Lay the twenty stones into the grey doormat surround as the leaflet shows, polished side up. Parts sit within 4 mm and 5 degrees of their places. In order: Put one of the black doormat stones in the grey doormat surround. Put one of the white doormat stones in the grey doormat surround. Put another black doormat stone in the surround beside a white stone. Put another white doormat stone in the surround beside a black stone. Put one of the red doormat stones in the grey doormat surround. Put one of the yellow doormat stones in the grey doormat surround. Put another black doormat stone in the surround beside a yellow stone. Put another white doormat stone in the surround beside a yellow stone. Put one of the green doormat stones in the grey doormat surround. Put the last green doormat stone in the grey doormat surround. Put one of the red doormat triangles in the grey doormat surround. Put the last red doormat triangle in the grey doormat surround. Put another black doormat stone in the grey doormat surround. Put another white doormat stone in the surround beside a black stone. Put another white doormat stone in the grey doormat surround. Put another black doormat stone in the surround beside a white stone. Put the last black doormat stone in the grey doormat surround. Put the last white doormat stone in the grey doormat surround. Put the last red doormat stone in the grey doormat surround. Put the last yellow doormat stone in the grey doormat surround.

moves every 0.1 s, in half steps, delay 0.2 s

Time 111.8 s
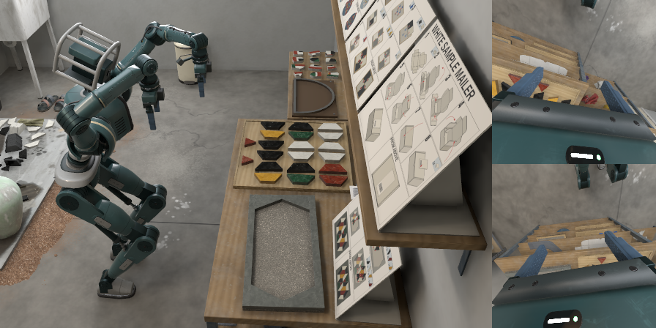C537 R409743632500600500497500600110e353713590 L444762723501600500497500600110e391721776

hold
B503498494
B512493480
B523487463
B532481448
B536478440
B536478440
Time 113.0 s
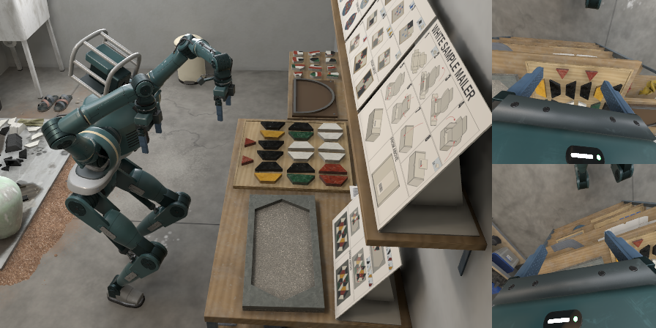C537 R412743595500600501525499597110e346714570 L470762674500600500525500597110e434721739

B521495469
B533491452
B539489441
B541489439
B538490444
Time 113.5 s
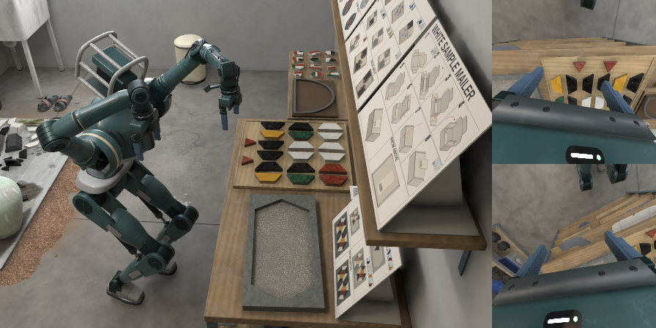C537 R411743581500600501538500593110e342714565 L479762651500600500538500593110e453721721

B530492455
B519494471
B508498487
B508500488
B517501474
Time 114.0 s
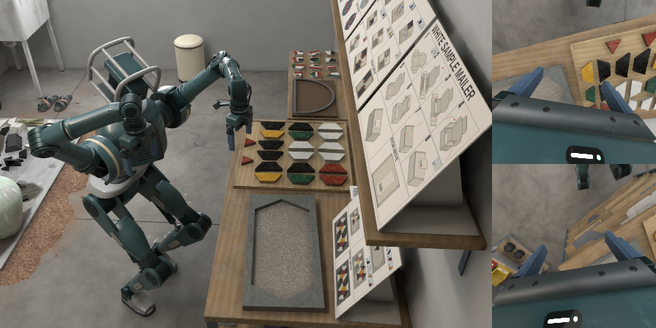C537 R408743566500600501551499586110e338714560 L486762625500600500551500586110e470721698

B530501455
B539501443
B543500439
B541500442
B534500451
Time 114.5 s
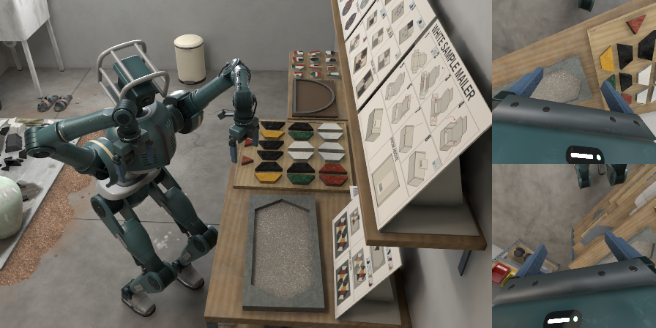C537 R405743553500600500564500577110e335714559 L492762599500600499564500576110e488721673

B524500465
B511500483
hold
hold
hold
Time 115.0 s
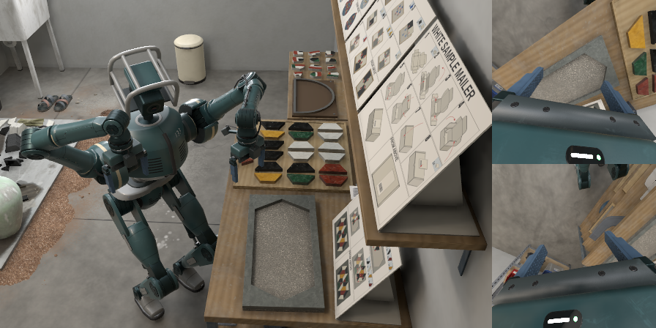C537 R402743544500600501572499569110e333714558 L493762579500600500573500569110e498721654

hold
hold
hold
L504502512500510500460
L506504527500522500460
L510506547500534500460
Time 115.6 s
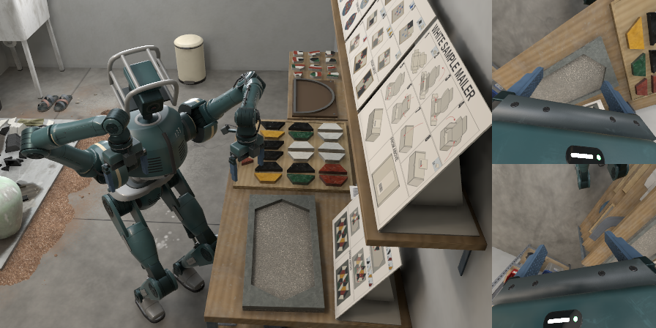C537 R402743545500600501572500569110e333713558 L493762581500600500573500568110e498721656

L514510563500548500467
L519520580500562500500e537522578
L522528592500570500500e538530590
L523532596500572500500e538540592
L521536596502574502500e534548590
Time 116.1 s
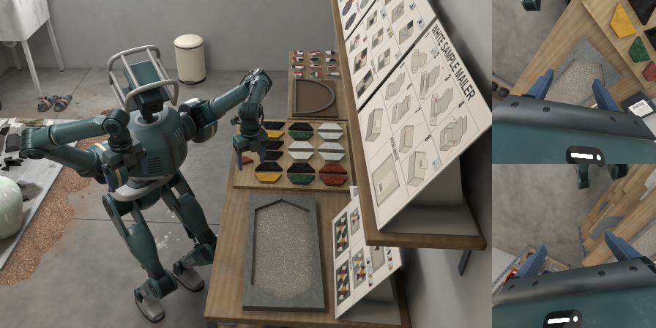C537 R402743545500600501572499569110e333714558 L497766597500600499595500530065e507726674

L521540598502576502500e526556591
L523542598500576500500e518562592
L523546596500574500500e510564591
L523550596502574500500
L523554596502574500500
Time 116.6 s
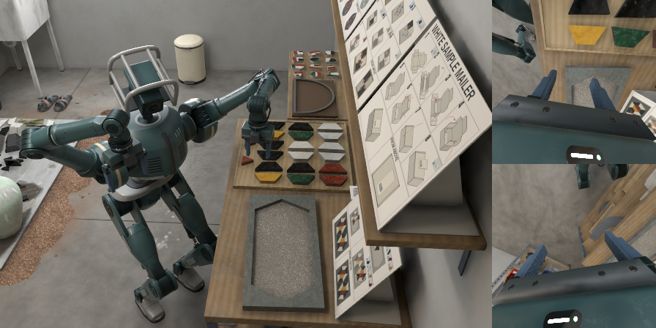C537 R402743545500600501572499569110e333714558 L504777624500600499592500460064e514742700

L521556596502574500500
L521558598502576500500
L523558596500576500500
L520558590500570500500
L519554582502564500500
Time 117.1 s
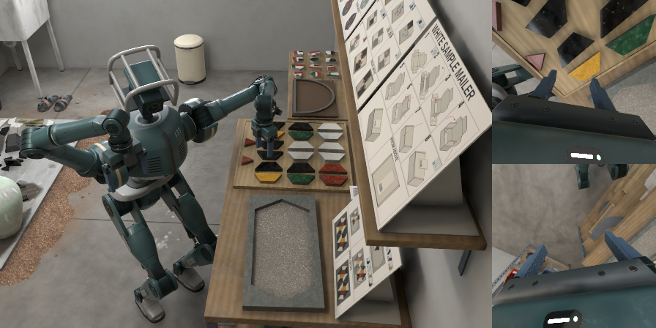C537 R402743545500600501572499569110e333713558 L510792651500600499544500410064e508764725

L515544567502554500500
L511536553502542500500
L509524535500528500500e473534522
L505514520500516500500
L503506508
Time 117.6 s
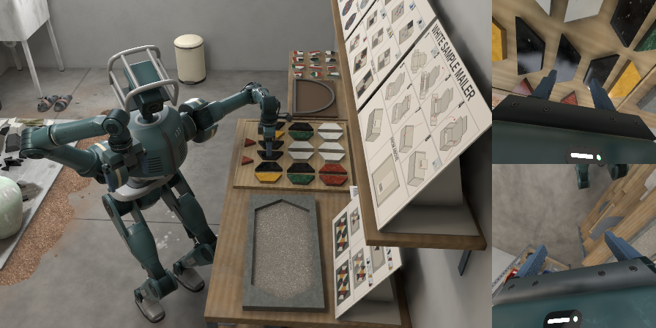C537 R402743545500600501572499569110e333713558 L514805670500600500495500400064e496778738

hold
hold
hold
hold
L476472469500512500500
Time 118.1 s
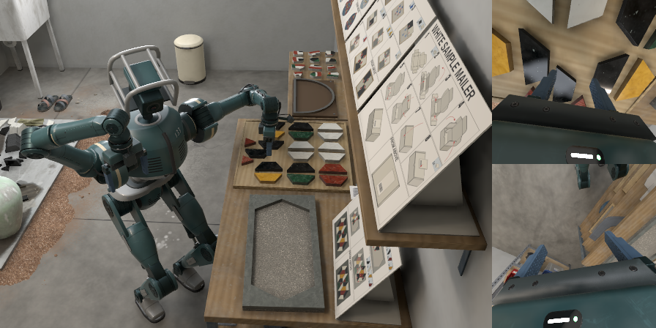C537 R402743545500600501572500569110e333713558 L515806671500600500490500400064e495779738

L452450440500522500500
L452460440500520500500
L464484456500514500500
L481496478500508500500
L495498493
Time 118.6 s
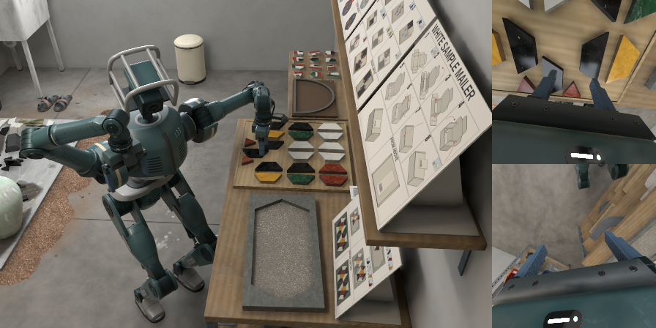C537 R402743545500600501572500569110e333713558 L506799661500600500478500403064e504770730

hold
hold
B500500501
B500500511
B500499529
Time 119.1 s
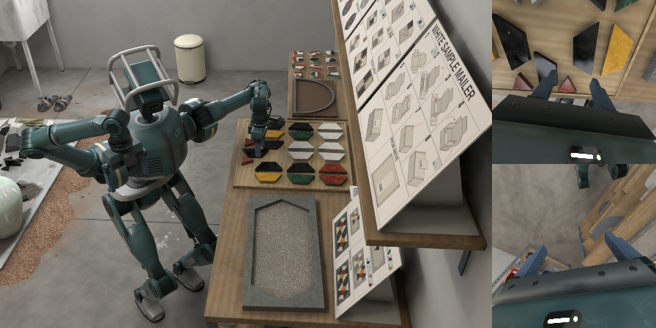C537 R402743545500600500572500569110e333713558 L505798659500600500476500403064e504769730

B501499544
B501499549
B501500544
B501500529
hold
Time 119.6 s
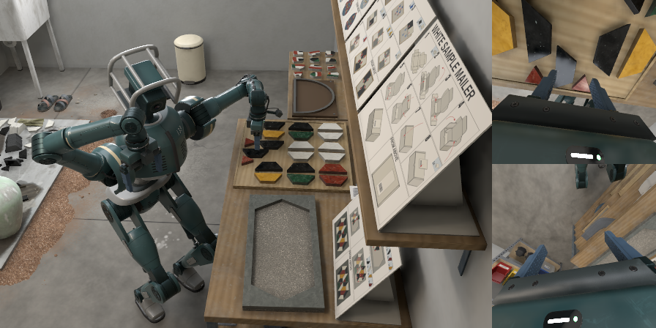C537 R418743547500600501561500579110e347713550 L502798675500600500490500400064e491769744

hold
hold
hold
hold
L500528498
